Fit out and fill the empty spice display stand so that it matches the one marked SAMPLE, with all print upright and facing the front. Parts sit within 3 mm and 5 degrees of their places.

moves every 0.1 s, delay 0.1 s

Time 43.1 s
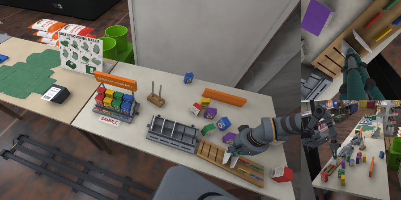C554 R605679293500600501587500451009e599552267

R479475513500498500500
R467483521499497500500
R458488526499497500500
R454489528500496500500
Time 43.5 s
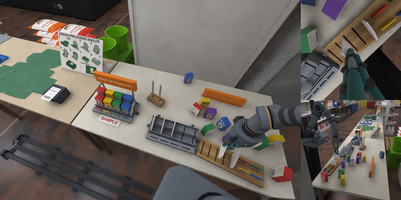C554 R593670301500600500589500454009e591548267

R452489528500496500500
R452489527500496500500
R453490528500496501500
R453491528500496501500
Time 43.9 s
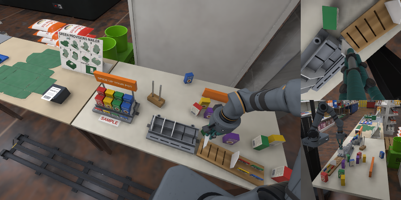C554 R573665313501600500591499460009e581548274

R456493527500496501500
R461496524500497500500
R469503519501498500500
R478509513501498501500
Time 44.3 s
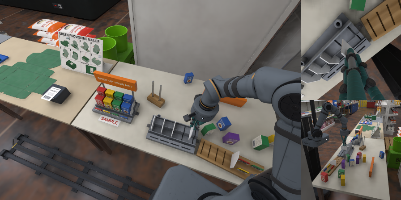C554 R556664324501600500593499464009e572551283

R488512507
R496512502
hold
R501502500
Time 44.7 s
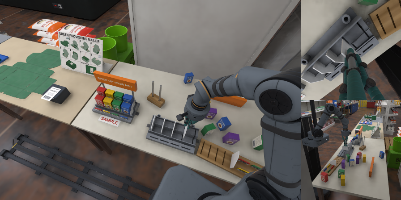C554 R553668326500600500594500465009e569553287

hold
hold
hold
R500502501
R500503503500499500500
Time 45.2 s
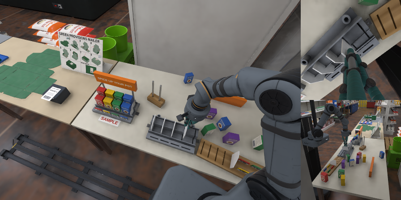C554 R553668326500600500594500465009e569554287

R500505503
R500505502
R501505501
R501505500
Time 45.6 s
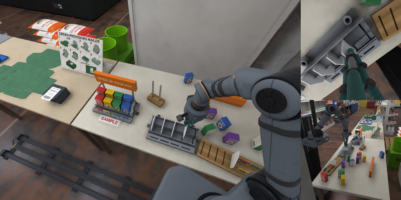C554 R553670327500600500594500466009e569555289

R500506500
R500506500
R500506500501500500500
R500506500
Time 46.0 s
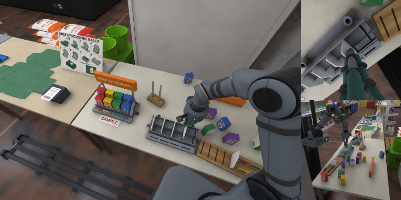C554 R553673327500600500594500466009e568556290

R500505500
R500505500e501504499
R500506500
R500506500501500500500
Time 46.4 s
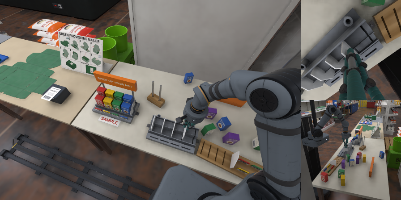C554 R553675327500600501594500466009e568558291

R500505500
R500505500
R500506500
R500506500
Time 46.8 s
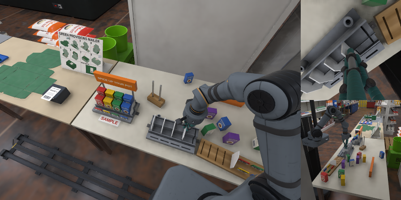C554 R553678327500600502594501466009e567559292

R500506500
R500506500
R500506500499500500500
R500505500
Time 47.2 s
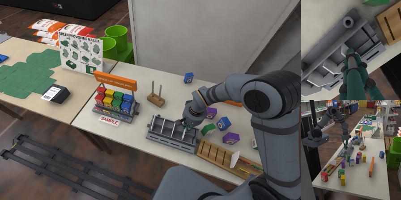C554 R553680327500600502594500466009e567560293

R500505500
R500505500
R500506500
R500504500499500501500
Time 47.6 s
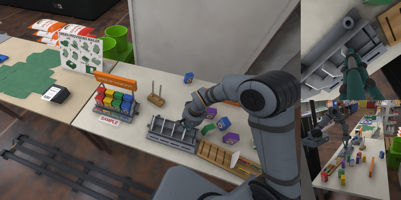C554 R553683327500600501594500465009e566562295

R500502500
R500500500500500500500
hold
hold
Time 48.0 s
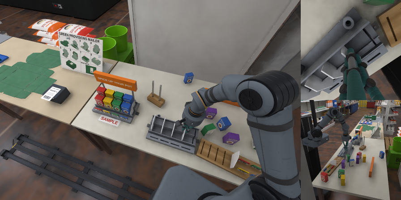C554 R553684327500600500594501465009e566562295

hold
R500500500500500500515
hold
hold
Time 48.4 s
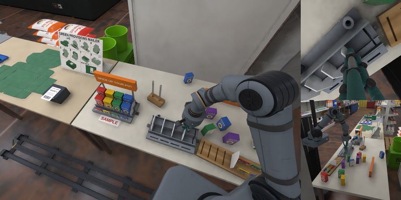C554 R553684327500600500594500465015e566562295

hold
hold
hold
hold
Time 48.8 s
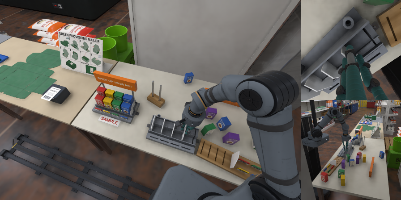C554 R553684327500600500594500465024e566562295

hold
R500493500
R500485500
R501479500
R502478499500500500504
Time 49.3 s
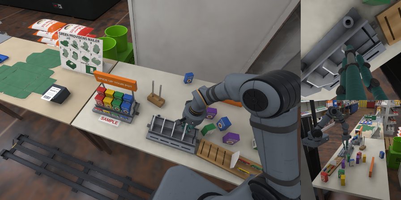C554 R553678327499600501594501466024e568559292

R504484498
R508492495
R517498490499501500500
R526500485499502500500
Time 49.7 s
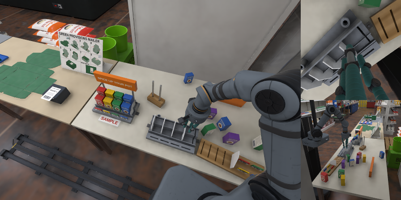C554 R557674324499600500594501465028e571555288

R535500479500503500500
R541500475500503500500
R544501473500503500500
R545502473500504499500
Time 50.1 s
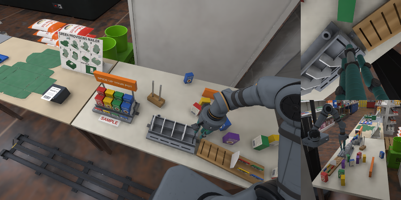C554 R574674314499600501592501461028e581552280

R545501473500504499500
R545501472499503499500
R545501472499503500500
R545502473499503500500
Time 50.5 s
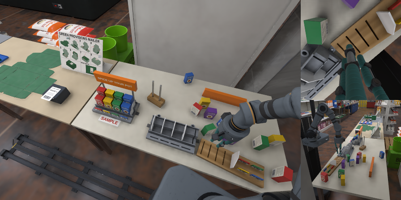C554 R593674302499600501590501456028e592550271

R543501474500503499500
R540501477500503499500
R533502480499503499500
R526503484499502499500
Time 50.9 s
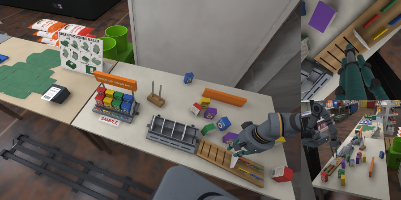C554 R609675291499600501588501452028e601550264

R518503489
R511503493500501499500
R506502497
hold
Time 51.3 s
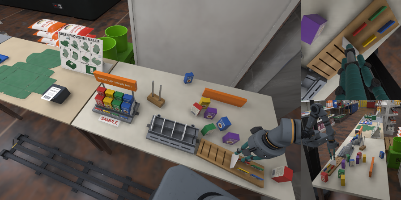C554 R615676288500600500587500451028e604551262

hold
hold
R498509501e501507505
R498518501
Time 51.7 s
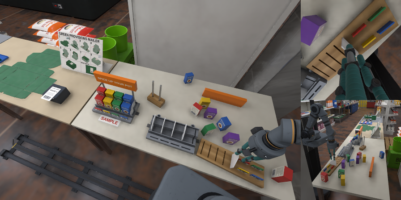C554 R615678288500600500587500451028e604552263

R499521500
R500518500500500500479
R500511500
hold
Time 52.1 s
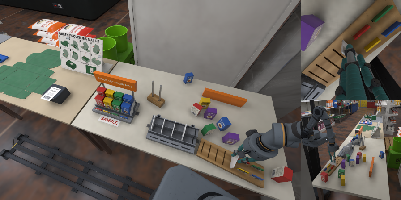C554 R614685288500600500587500451023e606557268

R500500500
hold
hold
hold
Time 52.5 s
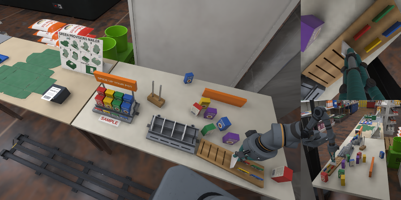C554 R614685288500600500587500451009e606557268

hold
hold
R500492500
R500483501
R497474502
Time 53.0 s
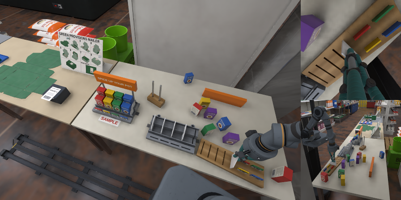C554 R614683288500600500587500451009e605555265

R491471505500499500500
R480476513500498500500
R469483521500497500500
R461488527499496500500
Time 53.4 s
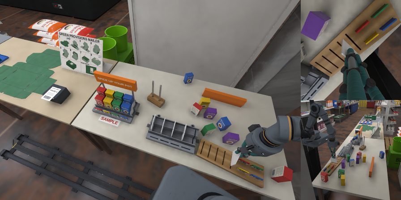C554 R609672292500600501588500453009e598549262

R457489529499496500500
R455489530500496501500
R455490530500496501500
R457490529500496501500
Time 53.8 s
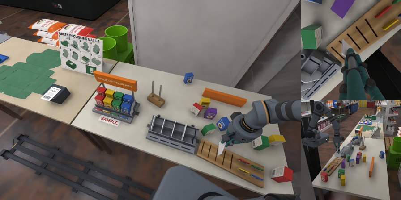C554 R591667305500600500591500458009e589548269

R458491528500496500500
R462492525501496500500
R468495521501497501500
R477502515500498501500
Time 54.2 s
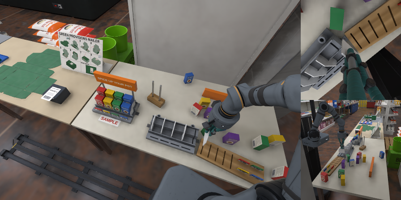C554 R574664316501600500593499464009e581549276

R485509510
R492512506
R497511502e499506503
R500506500501499501500
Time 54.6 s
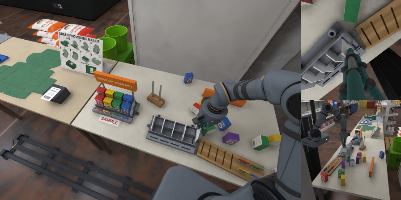C554 R568667320500600499594499465009e578552281

R501502499
hold
hold
hold
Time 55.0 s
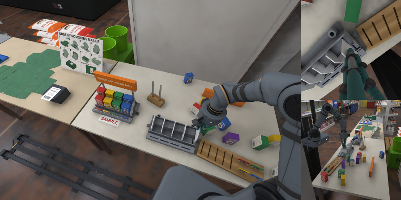C554 R568668320500600500594500465009e578552281

R500502501
R500504503
R500505503
R500505502
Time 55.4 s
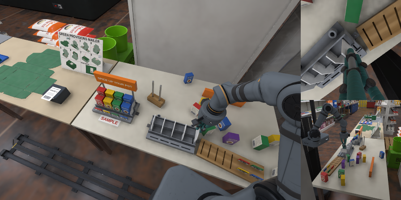C554 R568669321500600500594500465009e578553283

R500505501
R500506500
R500506500
R500505500501500500500
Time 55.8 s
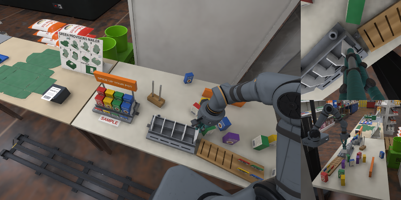C554 R568672321500600500594500465009e578554284

R500505500
R500506500
R500506500
R500506500
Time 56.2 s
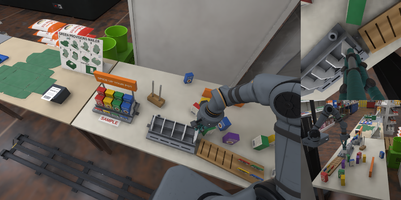C554 R568674321500600501594501465009e577555285

R500505500501500500500
R500505500
R500505500
R500506500
